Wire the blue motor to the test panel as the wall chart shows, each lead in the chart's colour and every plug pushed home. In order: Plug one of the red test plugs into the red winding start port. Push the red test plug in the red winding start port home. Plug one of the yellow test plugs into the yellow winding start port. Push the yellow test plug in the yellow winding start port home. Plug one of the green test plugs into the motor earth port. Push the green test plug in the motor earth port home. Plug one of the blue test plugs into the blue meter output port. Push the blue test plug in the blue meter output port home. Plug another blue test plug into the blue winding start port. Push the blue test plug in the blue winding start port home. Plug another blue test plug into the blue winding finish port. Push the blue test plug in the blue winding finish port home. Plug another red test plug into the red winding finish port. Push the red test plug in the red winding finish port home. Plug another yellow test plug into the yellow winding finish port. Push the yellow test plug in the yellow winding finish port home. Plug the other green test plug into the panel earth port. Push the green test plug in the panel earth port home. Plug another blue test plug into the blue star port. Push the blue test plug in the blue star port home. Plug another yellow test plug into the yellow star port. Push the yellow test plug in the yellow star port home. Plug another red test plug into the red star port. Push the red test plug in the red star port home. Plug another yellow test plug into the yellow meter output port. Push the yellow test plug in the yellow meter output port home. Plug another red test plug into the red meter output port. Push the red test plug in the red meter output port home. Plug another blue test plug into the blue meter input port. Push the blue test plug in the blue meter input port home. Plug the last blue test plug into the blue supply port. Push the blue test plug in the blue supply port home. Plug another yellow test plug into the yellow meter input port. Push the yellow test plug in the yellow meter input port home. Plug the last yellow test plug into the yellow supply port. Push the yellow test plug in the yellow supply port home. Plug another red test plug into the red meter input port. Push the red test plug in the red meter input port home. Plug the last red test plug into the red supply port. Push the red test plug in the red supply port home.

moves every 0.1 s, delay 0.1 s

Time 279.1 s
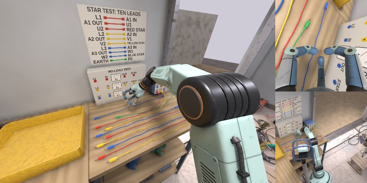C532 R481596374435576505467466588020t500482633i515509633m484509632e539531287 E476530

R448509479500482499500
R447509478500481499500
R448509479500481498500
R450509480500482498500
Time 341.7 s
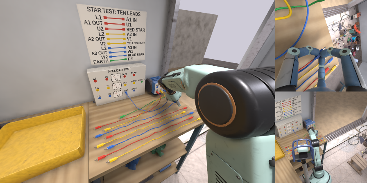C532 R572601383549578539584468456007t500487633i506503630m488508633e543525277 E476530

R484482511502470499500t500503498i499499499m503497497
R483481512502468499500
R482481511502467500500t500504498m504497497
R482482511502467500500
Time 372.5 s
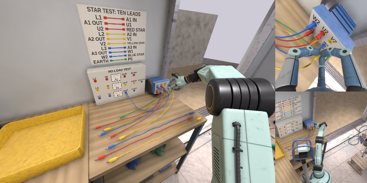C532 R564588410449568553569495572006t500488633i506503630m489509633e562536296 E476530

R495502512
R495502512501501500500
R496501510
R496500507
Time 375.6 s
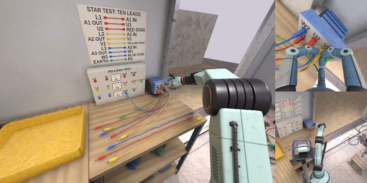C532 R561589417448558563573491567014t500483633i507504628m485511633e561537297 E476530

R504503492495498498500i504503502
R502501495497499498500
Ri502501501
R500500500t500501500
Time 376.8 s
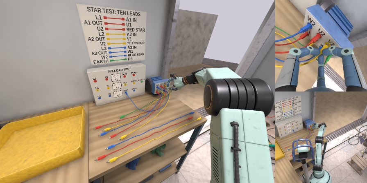C532 R562590413449563559571493570007t500489634i510506634m490506634e562537297 E476530

Rt500508494i491495493m510494492
Rt500512491i486492489m515492487
Rm516491487
hold
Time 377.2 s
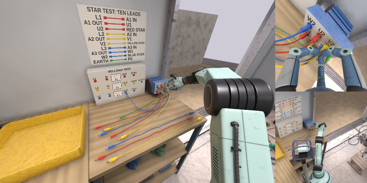C532 R562590413449563559571493570002t500489634i505503629m491506634e562537297 E476530

R498500503
R497500505
R496500508
R495500510
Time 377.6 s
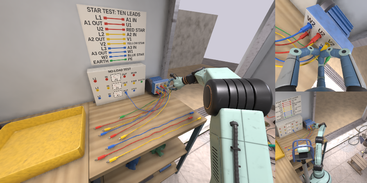C532 R562590414449563558571493570002t500489634i504502629m490505634e562537298 E476530

R494501511
R494501511
hold
hold
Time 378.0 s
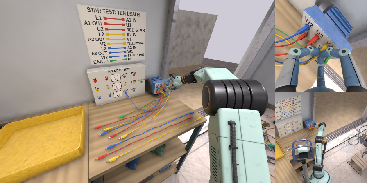C532 R561590416449563558571493570002t500488634i504502629m490505634e562538299 E476530

hold
R496502506i492496495m515492488
R497502505t500508494i496499498m511495491
R498502502t500500497i505503502m502500496
R499502499t500495499i511507504m495504499
R500501497t500494499i512507504m494504499
R502499494t500494500i512508505m493504500
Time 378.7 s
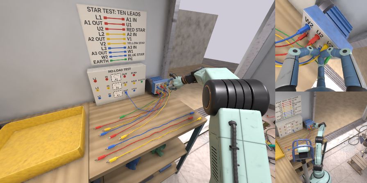C532 R562590415449563558572493570004t500488632i506503628m490506632e562538298 E476530

R505496491t500497500m497502500
R506492487500498500500t500499500i502501501
R500490480500493499500i499499500
R491489472500487497500
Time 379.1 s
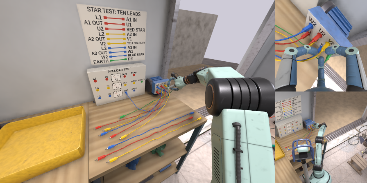C532 R563588411448563558571493570021t500482632i517510633m485509632e562536295 E476530

R478491464500479495500
R467495458500473495500
R461500458501471494500
R456503459502469494500
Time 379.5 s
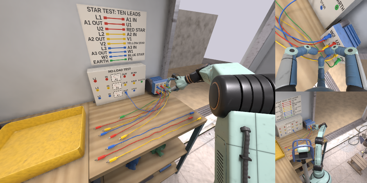C532 R554585395438566542548489587020t500482632i516509632m485509632e559531290 E476530

R453505462502469494500
R450508464503468495500
R448511467504468495500
R448513471504469495500
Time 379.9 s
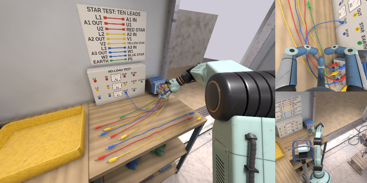C532 R534587378431571515503482598020t500482632i516509632m485509632e553529286 E476530

R445515474504469496500
R444517478505469497500
R443518482506469498500
R444518486506470498500
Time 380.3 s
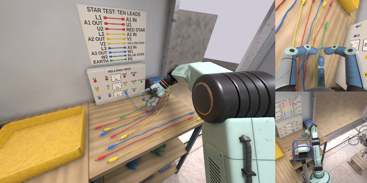C532 R511594366435575489458476587020t500482632i516509632m485509632e546530287 E476530

R445519491506471499500
R449517495505473500500
R460514497504479500500
R474509498503487501500
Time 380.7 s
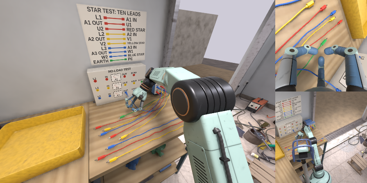C532 R487602361446579469424471558020t500482632i516509632m485509632e537537296 E476530

R488504499502494501500
R497501500
hold
hold
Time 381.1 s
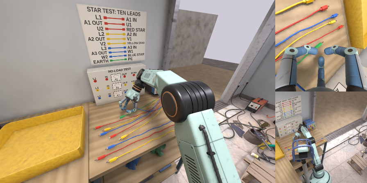C532 R480604360450579465418469547020t500482632i516509632m485509632e534541299 E476530

hold
R496505497500501500500
R493511494500503500500
R490516492500504500500
R489518492500504500500
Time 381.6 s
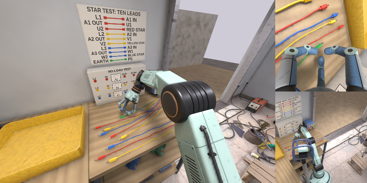C532 R479607359449579466419469549020t500482632i516509632m485509632e533540298 E476530

R491517494
R495515496500501500500
R499511499
R500507500
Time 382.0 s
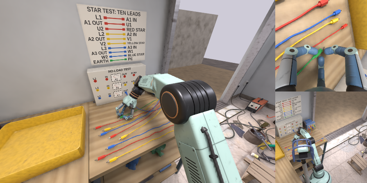C532 R475614356448579468420469552020t500482632i516509632m485509632e532539297 E476530

R500504500t500500501
hold
Rt500499502m500498501
R499504501500500501500
Rt500498502
Rt500504501i496498500m504496500
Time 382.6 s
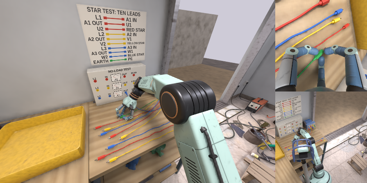C532 R475615356448579468421469552019t500483632i516509632m485510633e532539297 E476530

hold
R499504500t500505500i496498500m504497500
Rt500502500i496498500m504497500
Rt500499500i496498500m500499499
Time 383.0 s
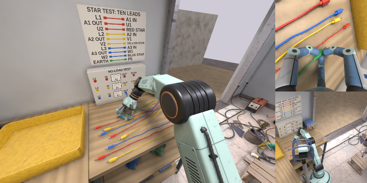C532 R475615356448579468421469552011t500487633i512507633m489508633e532539297 E476530

Ri496497500
Ri496497500
Ri500500499m500498499
Rt500502499i497499498m503497498
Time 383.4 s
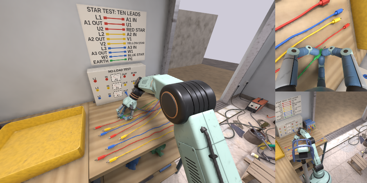C532 R475615356448579468421469552009t500486632i509505633m489508633e532539297 E476530

Rt500504499i496498497m505496497
R499502501t500504499
R499499501
R500495501
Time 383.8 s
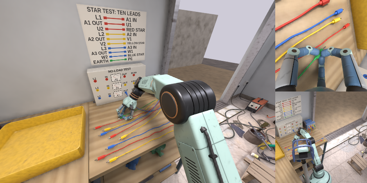C532 R475615356448579468421469552007t500486633i506504631m489508633e532539297 E476530

R502485502
R505476503t500503498i499499500m504496497
R506475503
R505479503
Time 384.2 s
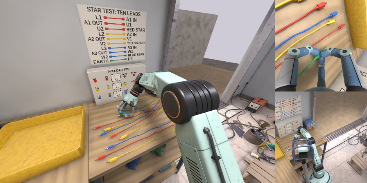C532 R476608357448579468421469552006t500487633i506503630m489508633e533538296 E476530

R503488502
hold
hold
hold
R503498504500504500500
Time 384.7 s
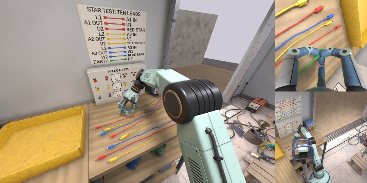C532 R477603357448579468421469552006t500486633i506503630m489508633e534538295 E476530

R507496509500510500500
R513491516500517501500
R517487522499523502500
R521485527499527502500
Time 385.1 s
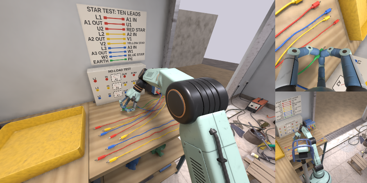C532 R480601362443579476429468563006t500486633i506503631m489508633e536536294 E476530

R522483529500529501500
R523481530500530501500m505496497
R523480531501531501500t500504497i499499499m505496496
R524480532501531502500i498499499m505495496
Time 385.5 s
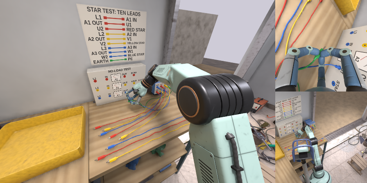C532 R489594375436577501463468587006t500486633i506503631m489508633e541532289 E476530

R525481532501531502500
R524483531501530501500
R524485531501530501500
R523488530501530501500
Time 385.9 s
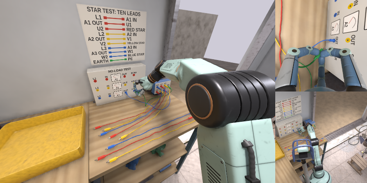C532 R500585390442575531507467594006t500486633i505503630m489508633e543528284 E476530

R524491531502531501500
R523495530502530500500
R520499528502528500500
R513501526502523500500
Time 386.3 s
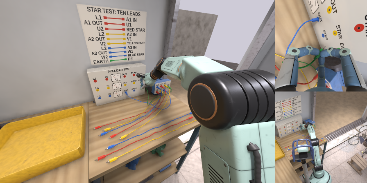C532 R511581404459574554548466581006t500486633i505503630m489508633e543528283 E476530

R507503523501517500500
R502503517501509500500
R499502511501504500500t500504498i500499500m505496496
R498501504t500503498i501500501m504496497
